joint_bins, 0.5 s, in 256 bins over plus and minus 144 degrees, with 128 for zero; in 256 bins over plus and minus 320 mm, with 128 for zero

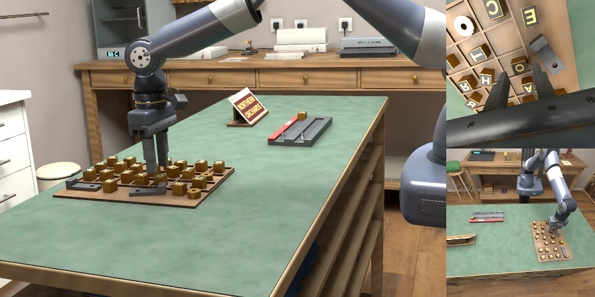R joints -17 63 48 0 69 15, 647 175 915, -1 -1 -100, -4 100 -1, 36. Torso joints 541. Base. Camera 13 1096 1243, 45 -86 -26, -89 -45 -6

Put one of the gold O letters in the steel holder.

128 128 128 128 128 128 84 128 128 128 128
